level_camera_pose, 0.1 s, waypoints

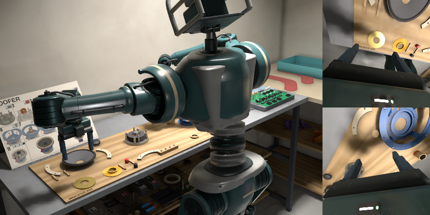R -6 636 1721, 0 100 0, 100 0 8, 89. L -343 632 1244, 0 100 0, 77 0 63, 96. Base. Camera 776, -2 36 93, 100 6 0
R498659680500600500600500508089 L414658561500600500577500563096 B500500500

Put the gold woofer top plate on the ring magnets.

R505658685500600500600500496089 L414663561500600500577500564096
